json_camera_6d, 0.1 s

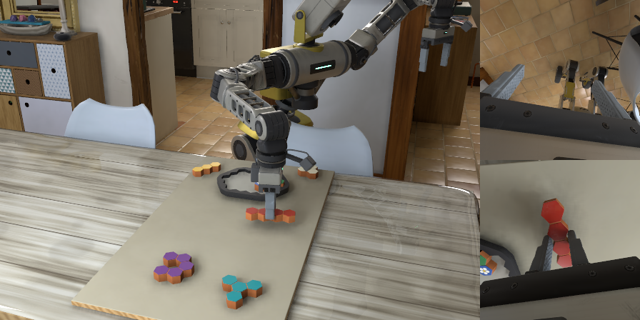R 71 117 1189, 1 91 41, -13 40 -91, 26. L 632 -310 1670, 1 91 40, -79 25 -56, 110. Base. Camera 645, -1 -91 -40
{"right": {"position": [0.071, 0.117, 1.189], "rotation": [0.991, 0.047, -0.126, -0.134, 0.403, -0.905], "gripper": 0.026}, "left": {"position": [0.632, -0.310, 1.670], "rotation": [0.615, 0.314, -0.723, -0.789, 0.255, -0.560], "gripper": 0.110}, "base": [0.000, 0.000, 0.000]}

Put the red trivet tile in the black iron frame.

{"right": {"position": [0.069, 0.084, 1.199], "rotation": [0.989, 0.054, -0.138, -0.148, 0.402, -0.903], "gripper": 0.016}, "left": {"position": [0.632, -0.311, 1.670], "rotation": [0.615, 0.314, -0.723, -0.789, 0.254, -0.560], "gripper": 0.110}, "base": [0.000, 0.000, 0.000]}
